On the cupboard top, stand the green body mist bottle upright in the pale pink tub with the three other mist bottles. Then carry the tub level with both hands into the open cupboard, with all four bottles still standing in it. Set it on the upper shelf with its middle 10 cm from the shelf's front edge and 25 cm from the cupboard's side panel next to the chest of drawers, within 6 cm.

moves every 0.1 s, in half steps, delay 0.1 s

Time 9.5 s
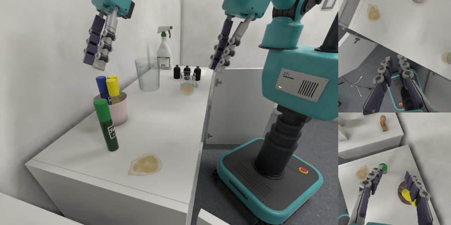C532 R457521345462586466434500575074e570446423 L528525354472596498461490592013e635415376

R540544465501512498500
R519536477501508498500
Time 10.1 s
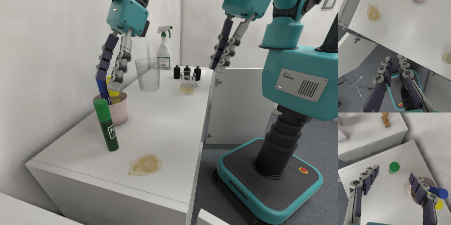C532 R462529340461587469438500579075e571447420 L528525354472596498461490592013e635415376

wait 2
R497508497
R491520492
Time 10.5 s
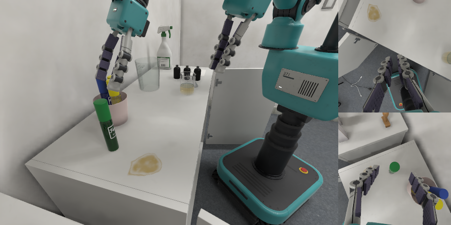C532 R461529340461587469438500579075e571448420 L528525354472596498461490592013e635415376

R482540487
R474552481
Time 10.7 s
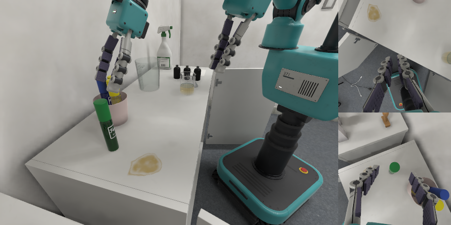C532 R461531339461587469438500579075e570451419 L528525354472596498461490592013e635415376

R474554481
R479546482
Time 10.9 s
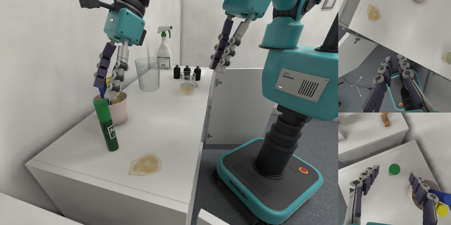C532 R458536338461587469438500579075e567457417 L528525354472596498461490592013e635415376

R486534488
R492524491
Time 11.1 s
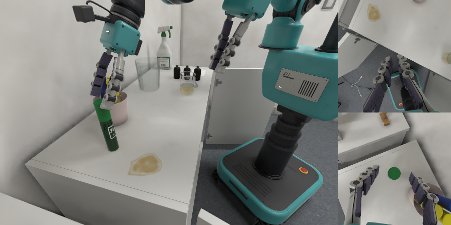C532 R456540336461587469438500579075e566461416 L528525354472596498461490592013e635415376

R495512496
hold
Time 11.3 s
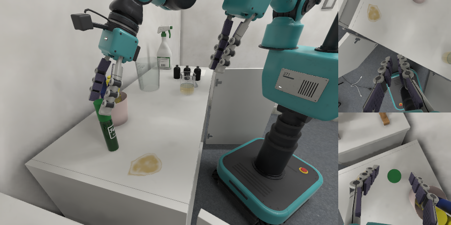C532 R455542335461587469438500579075e565463416 L528525354472596498461490592013e636415376

hold
R502496501500500500460
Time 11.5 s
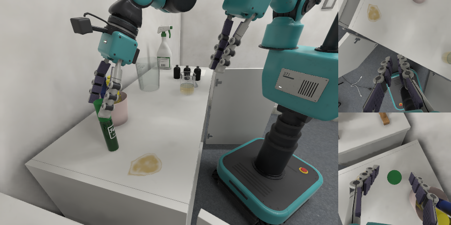C532 R455543335461587469438500579075e565463416 L528525354472596498461490592013e636415376

R503496500500500500460
R503496500500500500460
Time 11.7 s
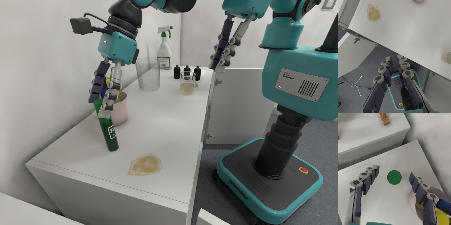C532 R455542335461587469438500579060e565464416 L528525354472596498461490592013e635415376

R503496500500500500460
R502496501500500500464
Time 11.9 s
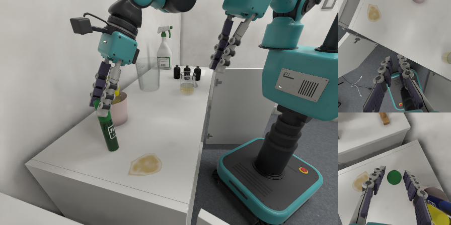C532 R455543335461587469438500579033e565464415 L528525354472596498461490592013e635415376

hold
hold
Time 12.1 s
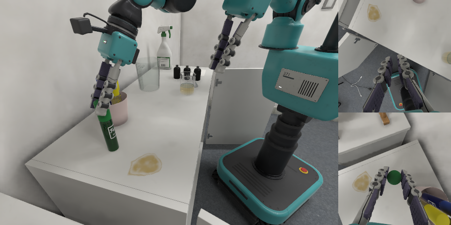C532 R455542335461587469438500579030e565464415 L528525354472596498461490592013e635415376

hold
R503484500 L489500501500500503500
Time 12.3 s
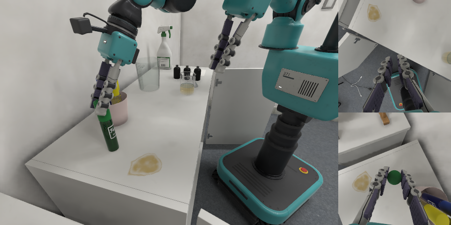C532 R455542335461587469438500579029e565464415 L528525354472596498461490592013e635415376

R502470501 L473506501500502506500
R502444501499496502500 L449512501499504510500
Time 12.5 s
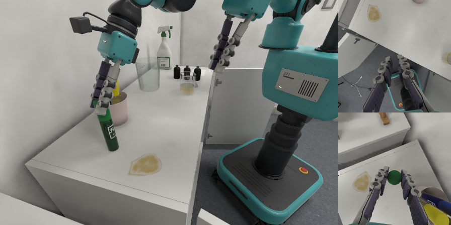C532 R455540335461587469438500579029e565463416 L526526354470595499462489592013e634415376

R499424507499492502500 L428520502498506514500
R494404519499484502500 L405526504498506521500
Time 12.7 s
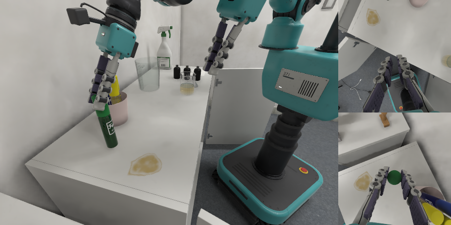C532 R455534335462587468436500577029e566461416 L519528354467594499464488593013e631417376

R487394534500480500500 L390530504498508524500
R475402557500476500500 L381532504496508526500
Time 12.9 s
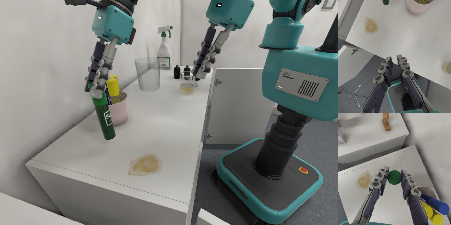C532 R454525338464587466432500573029e566458419 L510531354460592499467487593013e626421375

R465416578500476500500 L380532503496508526500
R457438597499476502500 L390530504498506524500
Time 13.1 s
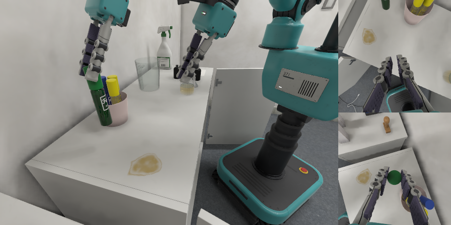C532 R450519345466587463427500568029e565456422 L500534354454589499470486594013e620426374

R453458605499476502500 L407526502498506521500
R456476599500476500500 L431518502499504517500
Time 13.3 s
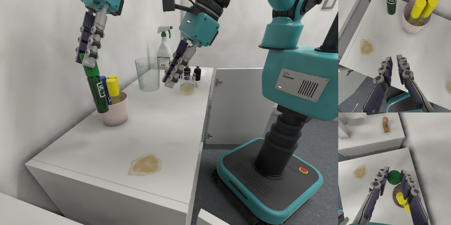C532 R447516351468587461423500564029e563454427 L493536354450587499472485595013e615430373

R462490585500478500500 L455510501
R475500560500484500500 L476502501499502507500
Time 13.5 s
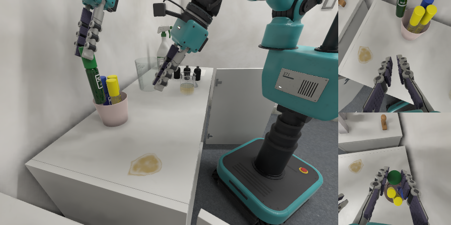C532 R443516360472587459418500558029e560456430 L488538355447585499473484595013e612433373

R486504538502488501500
R497502519
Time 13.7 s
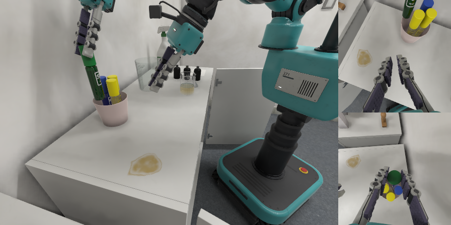C532 R441516363472587458417500555029e558458432 L487538355446584499474484595013e611434373

L504496498
hold
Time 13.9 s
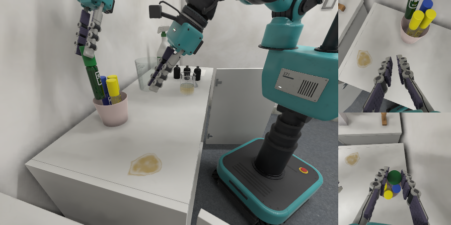C532 R441516364473587458416500554029e558458432 L487538355446584499474484595013e611434373

hold
R503496500
hold
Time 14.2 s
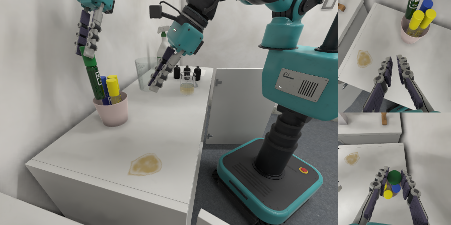C532 R441517364473587458416500554029e558458432 L487538354446584499474484595013e611434373

hold
hold
R504496498 L504494498
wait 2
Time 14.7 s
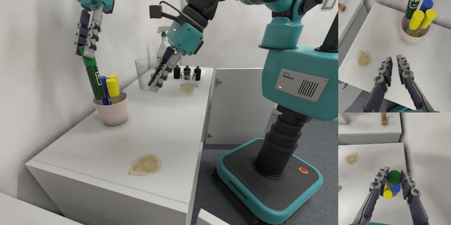C532 R441517364473587458416500554029e558459432 L487538354446584499474484595013e611434373

R506496500 L503494500
hold
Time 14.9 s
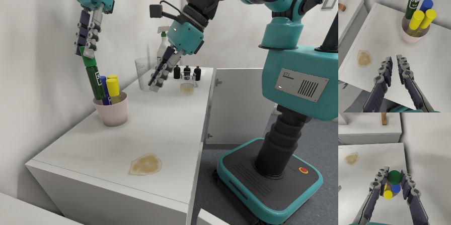C532 R441517364473587458416500554029e558459432 L487537354446584499474484595013e612434373

hold
hold
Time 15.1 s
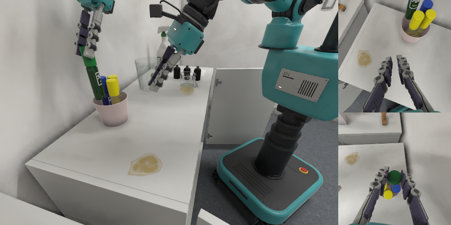C532 R441517364473587458416500554029e558458432 L487537354446584499474484595013e612433373

R506506502
R509522505
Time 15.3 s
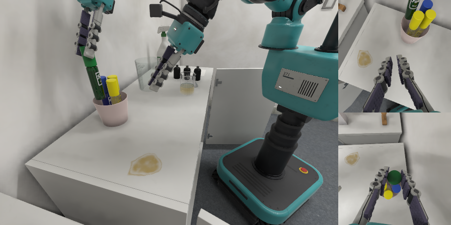C532 R441517364473587458416500554029e558458432 L487537354446584499474484595013e612433373

R511546509
R512568510500498500500
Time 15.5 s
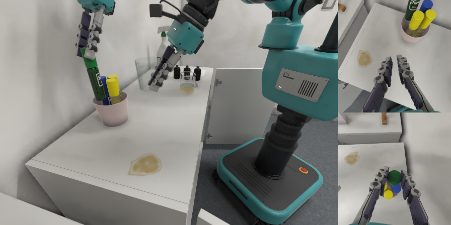C532 R442519364473587458416500554029e559457433 L487537354446584499474484595013e612433373

R509584511
R509590508
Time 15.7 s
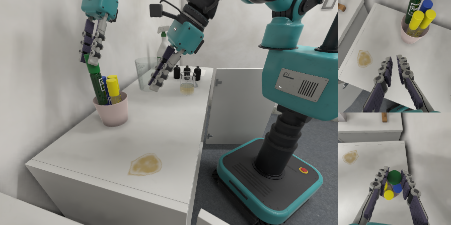C532 R443525365473587458416500554029e559457433 L487537354446584499474484595013e612433373

R506580505
R505562504
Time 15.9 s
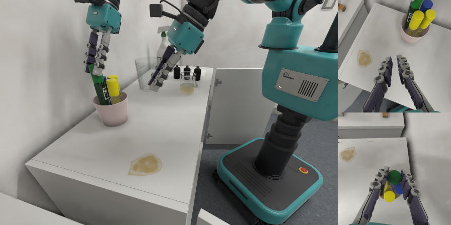C532 R443533366473587458416500554029e558459433 L487537354446584499474484595013e612434373

R503540503
R504526501500500500500
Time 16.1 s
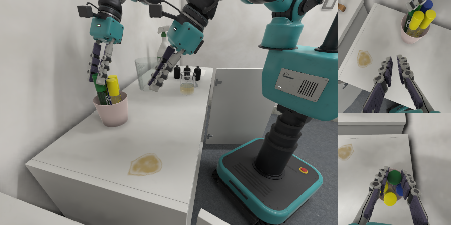C532 R443539366473587458416500554029e557460433 L487537354446584499474484595013e612433373

hold
hold
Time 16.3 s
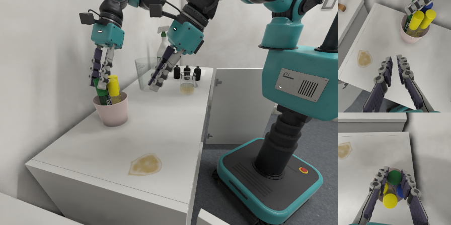C532 R443541366473587458416500554029e557461433 L487537354446584499474484595013e612433373

R503500500
hold
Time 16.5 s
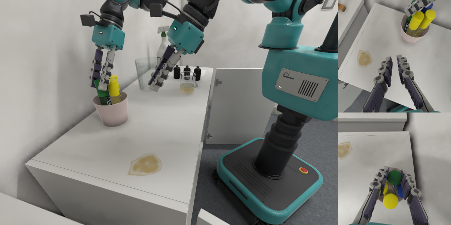C532 R443541366473587458416500554029e557461433 L487537354446584499474484595013e612433373

hold
R503496500
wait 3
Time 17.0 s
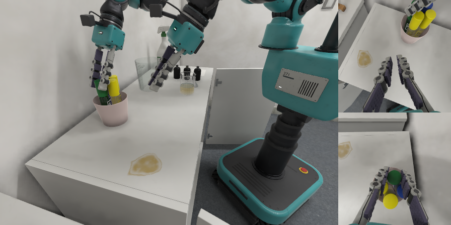C532 R443541366473587458416500554029e557461433 L487537354446584499474484595013e612434373

hold
hold
R503496500
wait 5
R503496500500500500514
hold
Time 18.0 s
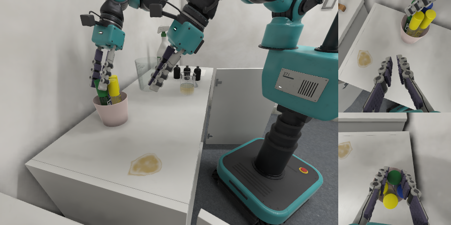C532 R443541366473587458416500554030e557461433 L487537354446584499474484595013e612433373

hold
hold
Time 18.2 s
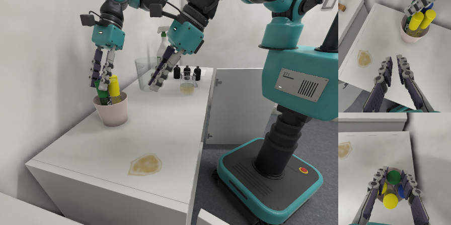C532 R443541366473587458416500554044e557461433 L487537354446584499474484595013e612433373

R503496500
R505488504 L497498500
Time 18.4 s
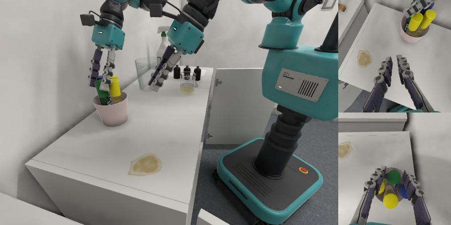C532 R443541366473587458416500554043e557461433 L487537354446584499474484595013e612434373

R505476510 L490500499
R503460518497510503500 L477502499500500503500
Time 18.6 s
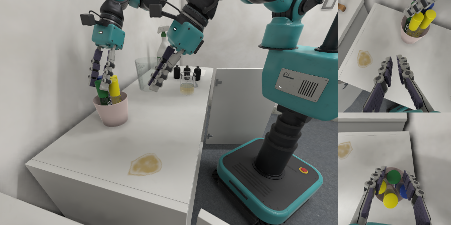C532 R443539367473587458416500554043e557460433 L486538354446584499474484595013e611434373

R502446528493520505500 L466504500
R499442544491532508500 L455506501500502506500
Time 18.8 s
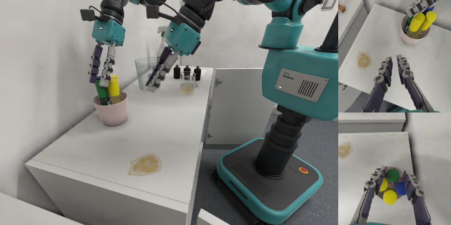C532 R443536369471586458418500557043e559455434 L484538354445584499474484595013e610436373

R499448560488538508491 L443508502499502507500
R499468575486542507500 L438508502499502510500
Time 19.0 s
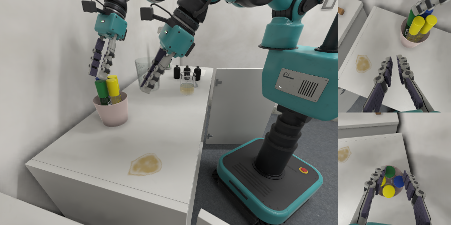C532 R443532373464584459424500565043e562449436 L480539354444583500475483595013e607439373

R503490584485544506479 L433508501499502510500
R508516583486544504500 L433508501499502510500
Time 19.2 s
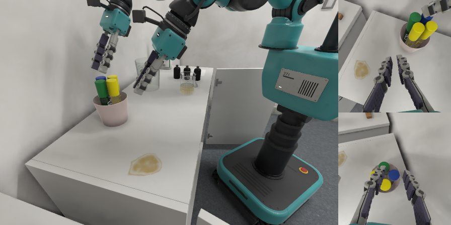C532 R443530380458581460433502574032e564443439 L474540355442581500476483596013e604443372

R516536577485544503482 L435510500499502510500
R523554559486544501500 L438514500499502510500
